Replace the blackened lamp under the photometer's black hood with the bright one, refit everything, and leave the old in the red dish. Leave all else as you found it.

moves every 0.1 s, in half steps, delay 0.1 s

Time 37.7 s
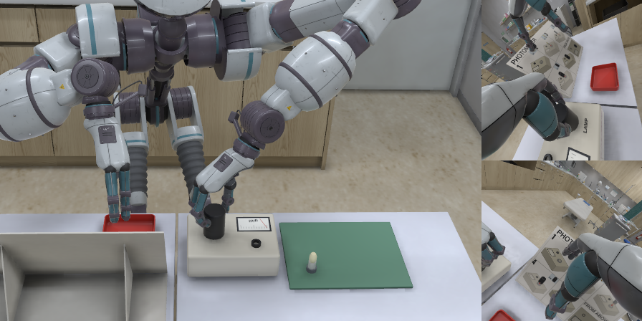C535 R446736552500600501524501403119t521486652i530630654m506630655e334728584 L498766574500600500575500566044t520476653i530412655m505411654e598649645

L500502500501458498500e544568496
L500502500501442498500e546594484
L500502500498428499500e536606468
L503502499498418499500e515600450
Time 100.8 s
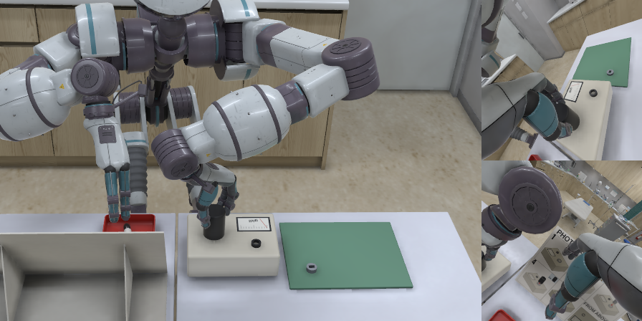C535 R445736552500600501524501403119t521486652i530630654m506630655e334728584 L499766573500600501433500426045t524477653i530411655m506412655e573681602

Lt499481496m500505498
hold
L503502499498498499500t500490499i500506499m500503499
L503502499500496500500t501500500i500501500m500501500
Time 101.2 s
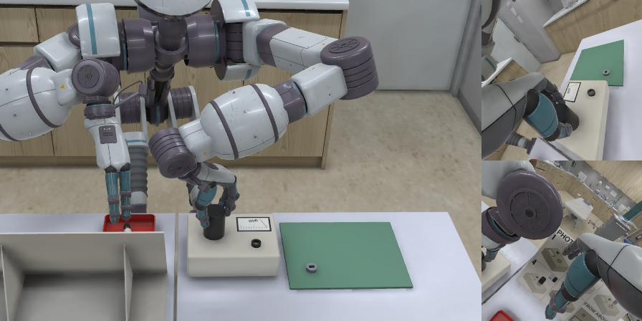C535 R446736552500600501524501403119t521486652i530630654m506630655e334728584 L499767573500600500431500427045t522477653i530411655m506411654e572680602

L502502501500496500500t501501500i500499500m500500501
L500502500500496500500m500499500
L500502500500492500500t501500500i500498500
L501500498500488500500t501500500m500498500
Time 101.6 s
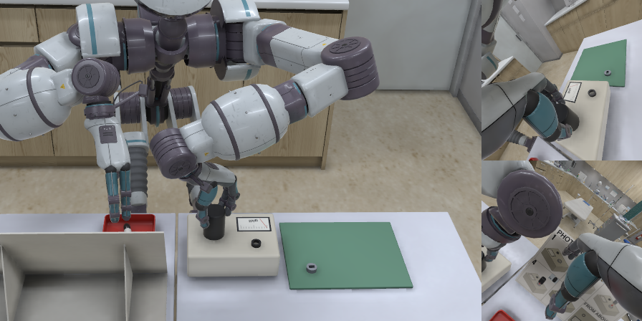C535 R446736552500600501524501403119t521486652i530630654m506630655e334728584 L499767573500600500433501426048t522479653i530410655m506410655e572680602

L502500501500478500500t501504500i500495500m500495500
L502500501500462500500t500505500i500493500m500493500e514498509
L502500501500438500500t499503500i500495500
L500498500500414500500t499500500e540506524
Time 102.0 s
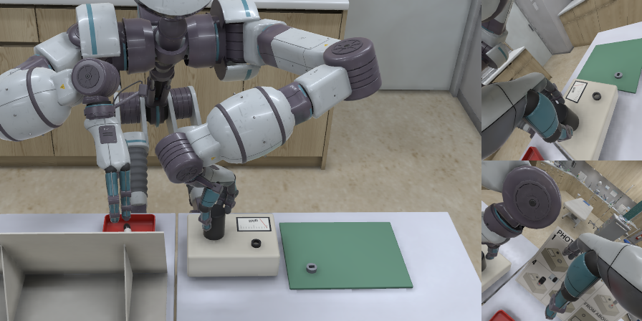C535 R446736552500600501524501403119t521486652i530630654m506630655e334728584 L499767573501600500451501413058t523483653i530404655m506405655e573681603

L501500503499398502500t499498500e556508535
L501500503499392502500t499498500e565508545
L501500503499392502500e574506556
L499498502501392503500e577498566
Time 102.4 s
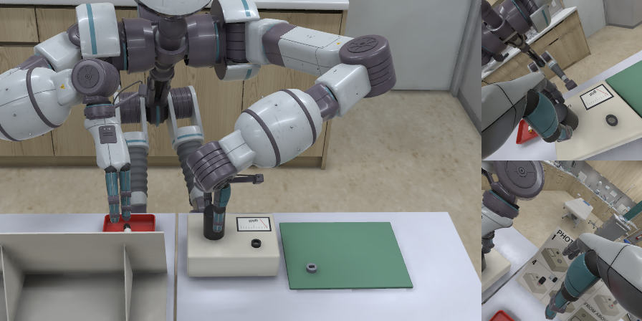C535 R446736552500600501525501403119t521486652i530630654m506630655e334728584 L499767574501600500521499402058t522481653i530403655m506403655e583682609

L499498502501392503500
L499498502499392504500i499500500
L499500504499392504500e584512589
L499498502499392504500
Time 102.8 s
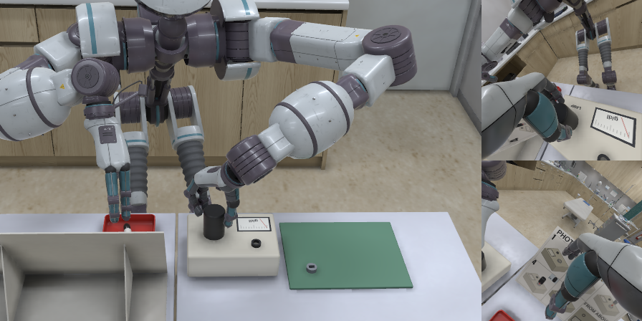C535 R446736552500600501525501403119t521486652i530630654m506630655e333727585 L499767574502600500583498445057t522481653i530403655m506403655e598682622

L499500502499398504500e549464582
L497498501497408503500
L496498501497418503500e502414556
L497498501497436503500
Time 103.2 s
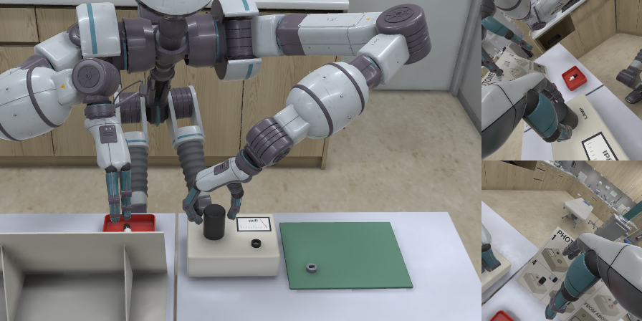C535 R446736552500600501524501403119t521486652i530630654m506630655e334727585 L499767574501600501599499512057t522481653i529403655m506403655e608675638

L498498499497454501500
L497500501497464501500
L500500500498468499500
L500498500500468500500e460430508
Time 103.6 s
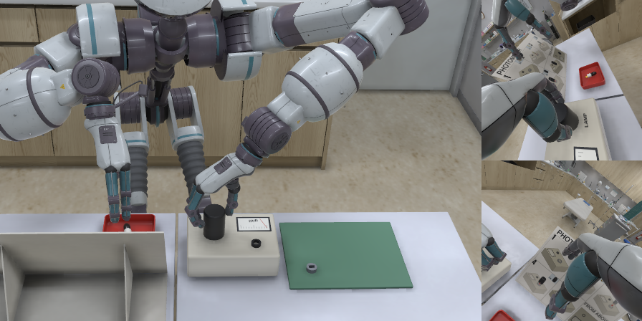C535 R446736552500600501524501403119t521486652i530630654m506630655e334728584 L498767574500600500589500545057t522481653i529403655m506403655e603658643

L499500502500468500500e475458506
L499502502500468500500e492484506
L499500502500468500500e503498505
L500500500500466500500e516524501
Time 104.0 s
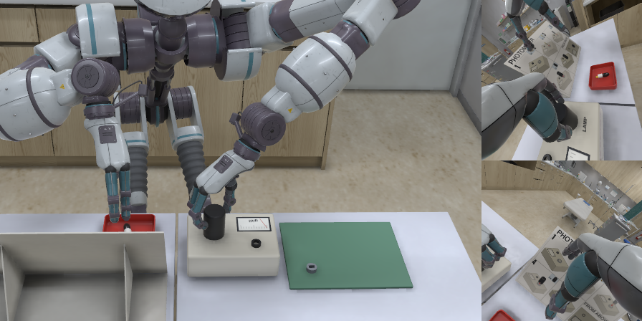C535 R446736552500600501524501403119t521486652i530630654m506630655e334728584 L498767574500600501577500564057t522481653i529403655m506403655e597649644

L500500500499464497500e535546501
L501500498499464497500e541564497
L501500498500464500500e536568493
L501502498500456500500e530574485
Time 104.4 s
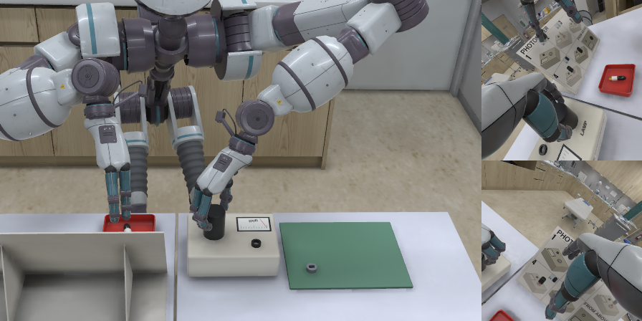C535 R446736552500600501524501403119t521486652i530630654m506630655e334728584 L498766574501600501558499582057t522481653i529403655m506403655e603657644

L498502499500436500500e525590468
L499500497498420499500e497574446
L501500498499408497500
L499500497499402497500e426486412
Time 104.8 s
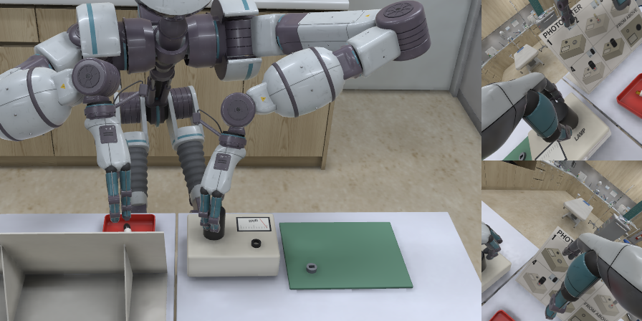C535 R446736552500600501524501403119t521486652i530630654m506630655e334728584 L498766573499600500513500599057t522481653i529403655m506403655e607673638

L497500497501396496500
L499500497501394496500e393474403
L501502498501392496500
L501502498502396494500e405496420
